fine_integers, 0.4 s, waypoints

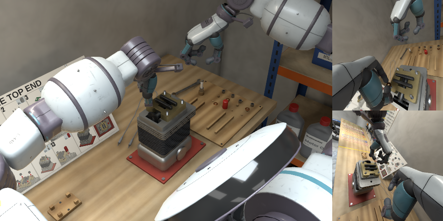R 642 -486 1099, 1 0 -100, 65 76 0, 13, tips 24 34 133, 26 82 135, 9 54 92. L 667 -272 1061, 0 0 -100, -79 61 0, 2, tips 24 -40 134, 27 -71 136, 9 -55 84. Base. Camera -30 322 1786, 55 -53 -65, -70 -71 -1
64182,-48635,109899,10893,29355,-2,1339,2404,3410,13329,2576,8185,13478,869,5394,9246,66678,-27203,106088,-13870,28160,-10,247,2440,-4014,13375,2696,-7107,13575,871,-5495,8407,0,0,0

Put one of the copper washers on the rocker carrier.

64168,-48558,109908,10954,29355,-77,1353,2414,3375,13386,2546,8184,13468,869,5430,9204,66822,-27225,105547,-13746,28231,-4,0,2429,-4363,13262,2806,-6807,13432,871,-5497,8488,-4,-6,0
